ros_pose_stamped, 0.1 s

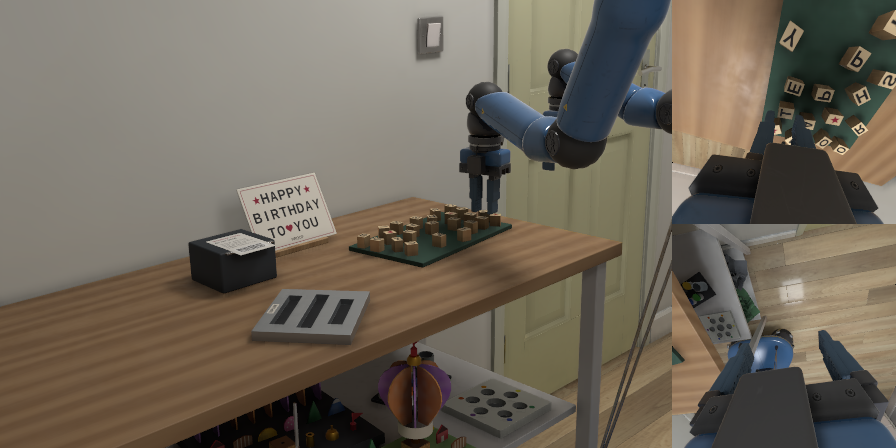R 550 -291 98, 0 0 -100, 0 -100 0, 94. L 525 27 57, 0 1 -100, 99 16 0, 27. Base. Camera -536 1363 505, 73 -63 -27, -66 -75 -4
right_pose: {position: {x: 0.5495, y: -0.2912, z: 0.0978}, orientation: {x: 1.000, y: 0.000, z: 0.000, w: 0.000}}
right_gripper: {position: 0.0940}
left_pose: {position: {x: 0.5247, y: 0.0268, z: 0.0566}, orientation: {x: -0.648, y: -0.762, z: -0.002, w: 0.003}}
left_gripper: {position: 0.0272}
base: {forward: 0.0000, left: 0.0000, turn_left: 0.000}

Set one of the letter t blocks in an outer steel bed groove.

right_pose: {position: {x: 0.5495, y: -0.2912, z: 0.0976}, orientation: {x: 1.000, y: 0.000, z: 0.000, w: 0.000}}
left_pose: {position: {x: 0.5248, y: 0.0266, z: 0.0468}, orientation: {x: -0.648, y: -0.762, z: -0.002, w: 0.003}}
base: {forward: 0.0002, left: -0.0001, turn_left: 0.000}
